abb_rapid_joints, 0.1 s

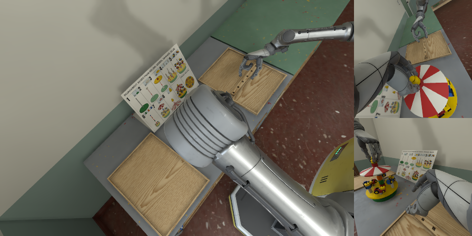R joints 25 75 -37 105 124 -36 -12, 569 -310 174, -15 64 -75, 89 42 17, 29, tips 13 20 134, 17 81 136, 7 47 80, -11 43 71. L joints 124 34 -132 113 144 1 -19, 580 0 250, -4 0 -100, -39 92 1, 24, tips 15 -28 134, 26 -66 136, 7 -69 136, -11 -43 71. Torso joints 822. Base. Camera 340 355 1013, 38 -26 -89, -75 -65 -13
T_ROB_R: MoveAbsJ [25.0,75.1,-36.6,105.3,123.7,-35.5,-12.3], vmax, fine, tool0;
T_ROB_R: g_MoveTo 28.5;
T_ROB_R: Set_thumb [13.5,19.5,134.0];
T_ROB_R: Set_index [16.6,81.4,135.6];
T_ROB_R: Set_middle [7.0,47.2,79.9];
T_ROB_R: Set_ring [-10.6,43.5,71.2];
T_ROB_L: MoveAbsJ [123.6,33.8,-131.9,112.6,143.9,0.6,-19.1], vmax, fine, tool0;
T_ROB_L: g_MoveTo 23.5;
T_ROB_L: Set_thumb [14.8,-27.9,134.4];
T_ROB_L: Set_index [25.9,-66.4,135.6];
T_ROB_L: Set_middle [7.1,-68.9,135.7];
T_ROB_L: Set_ring [-10.6,-43.3,71.1];
Set_torso [822.3];
Set_base [0.0,0.0,0.0];

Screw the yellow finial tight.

T_ROB_R: g_MoveTo 28.0;
T_ROB_R: Set_thumb [13.6,19.1,133.9];
T_ROB_R: Set_middle [7.0,47.0,79.4];
T_ROB_R: Set_ring [-10.6,43.8,70.4];
T_ROB_L: g_MoveTo 6.4;
T_ROB_L: Set_thumb [15.8,-43.0,130.4];
T_ROB_L: Set_index [25.0,-60.2,133.7];
T_ROB_L: Set_middle [6.1,-61.0,132.7];
T_ROB_L: Set_ring [-10.6,-43.3,70.1];
Set_base [-0.2,-0.1,0.0];
